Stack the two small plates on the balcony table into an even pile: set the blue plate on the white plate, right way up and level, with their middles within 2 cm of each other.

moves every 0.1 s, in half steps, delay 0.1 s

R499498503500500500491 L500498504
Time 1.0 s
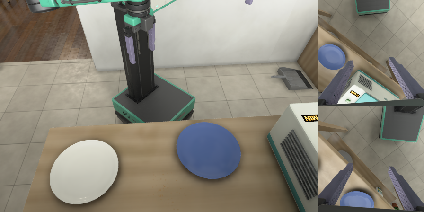C550 R485608395500600500567500575080e416562407 L567566403500600500566500575080e554527473

R510502494497498502500
R528508480493498504490
R551514464488496507500
R569520452483494510492 L501500502
R580526446479492512500
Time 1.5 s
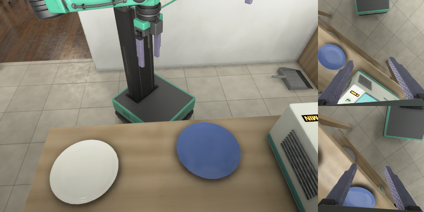C550 R493610389496600494564507576054e422563399 L567566403500600500566500575080e554527473

R585528443476492514491
R587530442474492515500
R588532441471490514492
R588536444468488516500e613510473
R588538448466488517491e613502485
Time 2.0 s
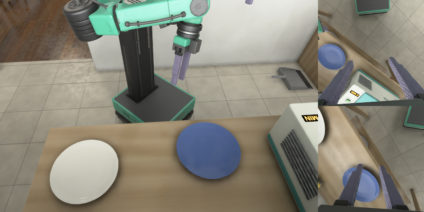C550 R516619373483595472556533576037e451569383 L567566403500600500566500575080e554527473

R584536453466488517500e612488495
R578538459467488519492e606490505
R569538464466488517500e600498515
R561540475466486517500e596504524
R555540483467486519500e594506532
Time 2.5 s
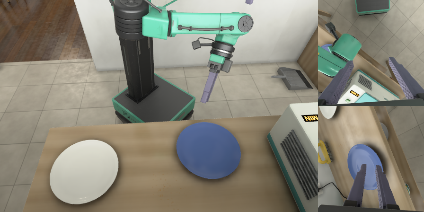C550 R536630361472578444540563567020e481568382 L567566403500600500566500575080e554527473

R547540490467488519500e592508540
R536536496469488515500
R527532503474490515500
R518524508481492511500e545522535
R511516508486494508500e535508529
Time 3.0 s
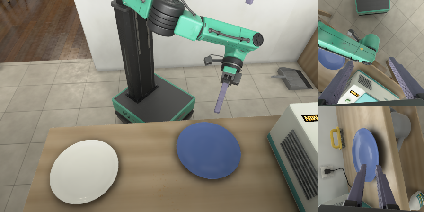C550 R547641360467555423522584551020e503572393 L567566403500600500566500575080e553527473

R505508504490496503500
hold
hold
hold
hold
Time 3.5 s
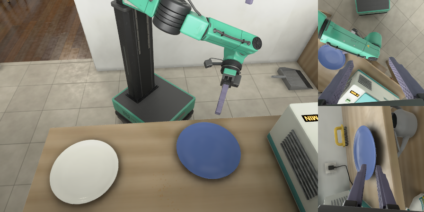C550 R548643360468550419519587546020e507573396 L567566403500600500566500575080e554527473

hold
R499496503
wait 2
R497500499
R493512492501500502500
R490526483
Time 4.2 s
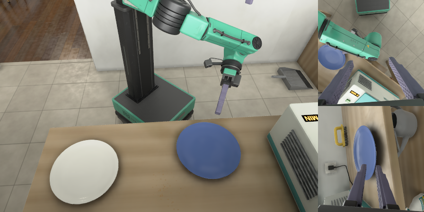C550 R548643360468550419519587546020e507573396 L567566403500600500566500575080e554527473

R489530476
R489526476
R490516478
R488508479
R491502480
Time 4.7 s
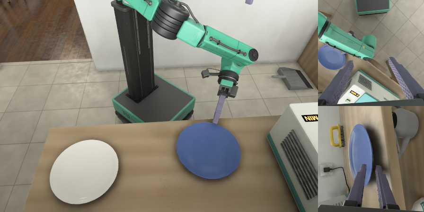C550 R545650353468550420518587547020e506577396 L567566403500600500566500575080e554527473

R493500483
R494500490
hold
hold
R497498499500500500480
hold
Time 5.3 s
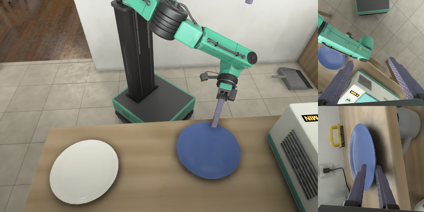C550 R544650350468550420518586547020e505577395 L567566403500600500566500575080e554527473

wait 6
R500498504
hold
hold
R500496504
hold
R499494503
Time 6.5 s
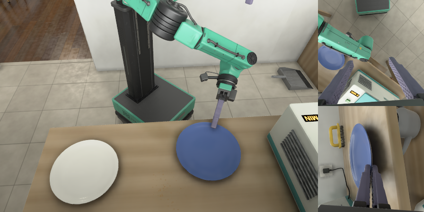C550 R544650350468550420518586547003e505577395 L567566403500600500566500575080e554527473

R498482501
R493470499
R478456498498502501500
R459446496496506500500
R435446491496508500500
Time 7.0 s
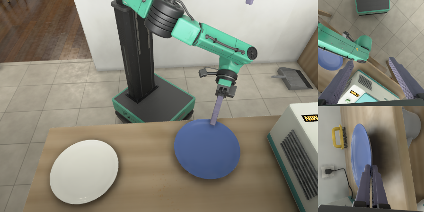C550 R541644350468551420519586548004e502573392 L567566403500600500566500575080e554527473

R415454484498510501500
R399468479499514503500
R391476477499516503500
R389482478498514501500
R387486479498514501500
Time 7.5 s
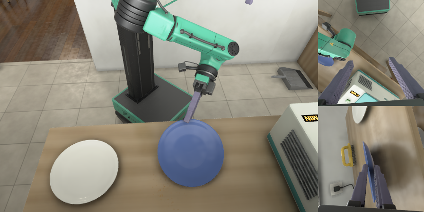C550 R517634345460551424523586545014e484563383 L567566403500600500566500575080e554527473

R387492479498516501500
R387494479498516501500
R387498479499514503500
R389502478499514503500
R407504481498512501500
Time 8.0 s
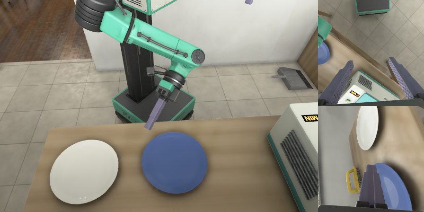C550 R486633338451551429528586542000e459561381 L567566403500600500566500575080e554527473

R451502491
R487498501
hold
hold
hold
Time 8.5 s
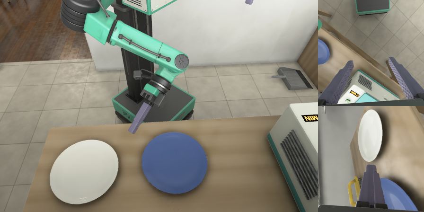C550 R477634336448550431530587540000e449562383 L567566403500600500566500575080e554527473

R502498503500498500520
R520502512500492500500
R546508520500486500500
R571512529500478500500
R587516536500472500500
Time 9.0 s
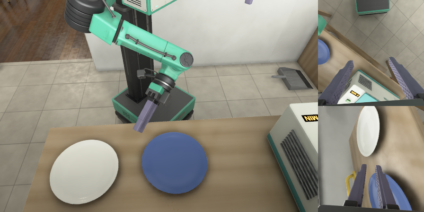C550 R484636339453550427527587542020e453562382 L567566403500600500566500575080e554527473

R597520542499468498500
R601520544499466498500
R592518540500468500500
R579514534500474500500
R558510525502480499500
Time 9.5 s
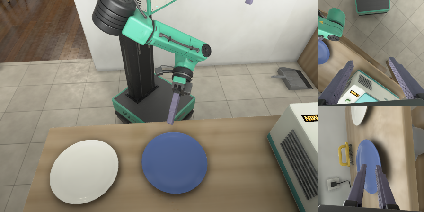C550 R509641349476550417513587548020e471563381 L567566403500600500566500575080e554527473

R537506516502486499500
R517502509
hold
hold
hold
hold
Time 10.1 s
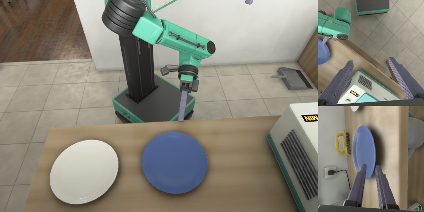C550 R516643352483550415510586549020e476564382 L567566403500600500566500575080e554527473

R497512490
R495526480497500499500
R495530475
R493526476
R493516476
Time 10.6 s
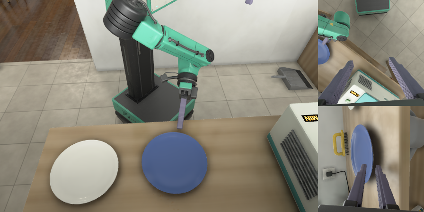C550 R515648347483549415510587548020e477566382 L567566403500600500566500575080e554527473

R494508478
R495502480
R496500484
R496498489
hold
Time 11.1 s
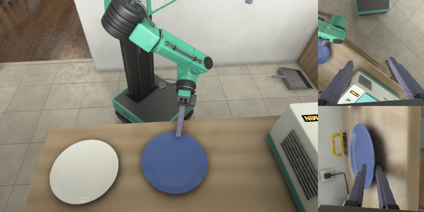C550 R514650342483550415510587548020e476567382 L567566403500600500566500575080e554527473

hold
R501498502500500500480
hold
hold
hold
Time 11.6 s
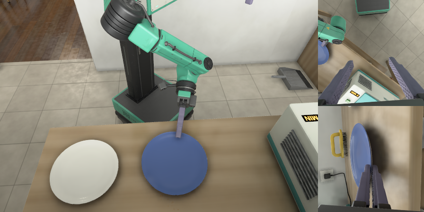C550 R514650341483550415510587549004e475567381 L567566403500600500566500575080e554527473

R499498503
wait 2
R498486501
R497472502
R487456501500504500500
R472444500496508500500
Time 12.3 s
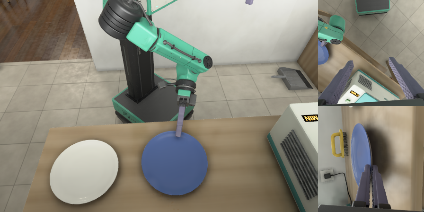C550 R513648341483551416510586550004e474566381 L567566402500600500566500575080e554527473

R450442496496514500500
R430446494497520502500
R412458490497524502500
R403470486497526502500
R398482486497528502500
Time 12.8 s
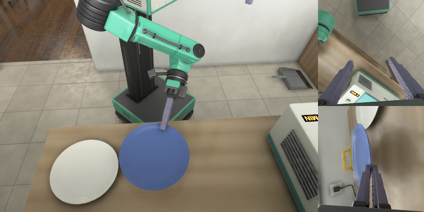C550 R498635339471551419517586548004e459560382 L567566403500600500566500575080e554527473

R398492486497530502500e435518516
R397498484497528502500e433528519
R399502483498526501500e435528523
R410506486497524502500e454518521
R425508489497520502500e473514517
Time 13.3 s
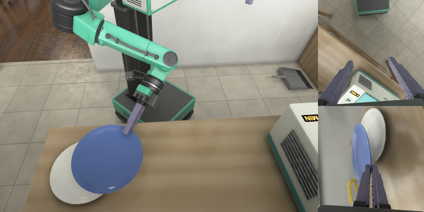C550 R471635335451551429529586542004e439565387 L567566403500600500566500575080e554527473

R448506493497514502500e484510512
R466502496497510502500e492506507
R484498500
hold
hold
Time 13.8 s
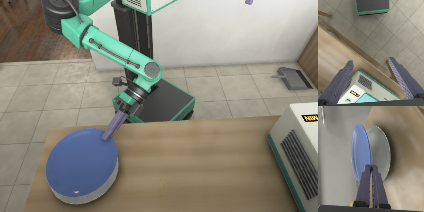C550 R458637332443550435534586538004e434567390 L567566403500600500566500575080e554527473

hold
R500512500
R498530497497500499500
R496536497498500497500
R498530501
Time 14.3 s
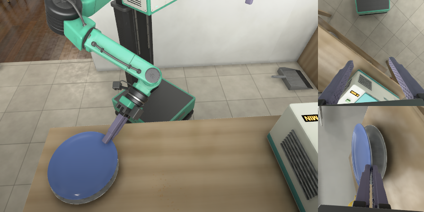C550 R457642331443551435535586537004e436567389 L567566403500600500566500575080e554527473

R499518503
R499508503500500500510
R499502503500500500505
hold
R500498504498500501500
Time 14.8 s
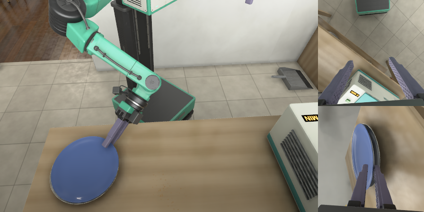C550 R457646331444552435536585538013e438568388 L567566403500600500566500575080e554527473

hold
hold
hold
hold
hold
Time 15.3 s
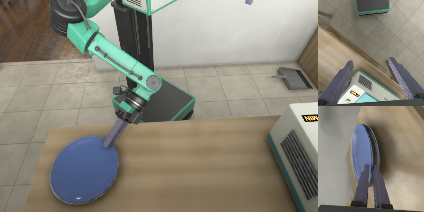C550 R457646331444551435536586537008e438568388 L567566403500600500566500575080e554527473

hold
R508494509
R514494517
R515498519
R512502516
R512500516
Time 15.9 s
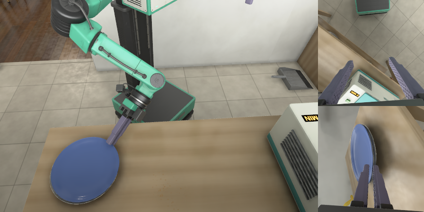C550 R460646334444551435536586537008e440568387 L567566403500600500566500575080e554527473

R514494520500500500512
R517472522
R520448523500500500540
R517430522500500500540
R517420522500500500539
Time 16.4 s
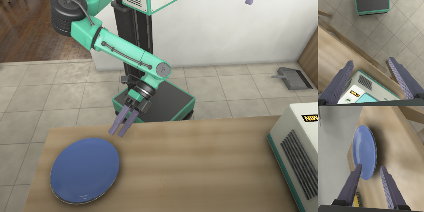C550 R464639339444552435536585538050e439567387 L567566403500600500566500575080e554527473

R513422518
R510432513
R505450509
R501468506
R502484503
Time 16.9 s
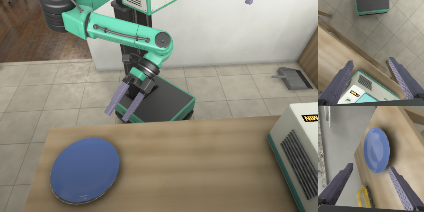C550 R467623343445552435536585538080e433566391 L567566403500600500566500575080e554527473

hold
R499498503
hold
hold
hold
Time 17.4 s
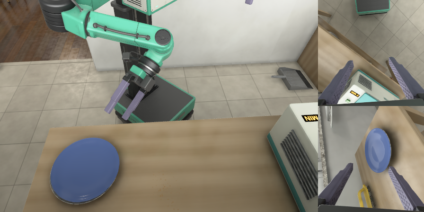C550 R467622343444552435536585538080e433566391 L567566403500600500566500575080e554527473

hold
hold
hold
hold
hold
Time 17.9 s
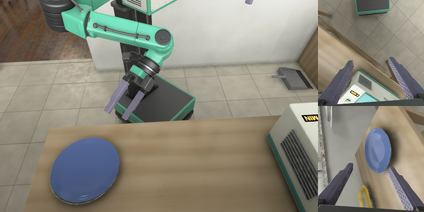C550 R467622343444552435536585538080e433566391 L567566403500600500566500575080e554527473

done
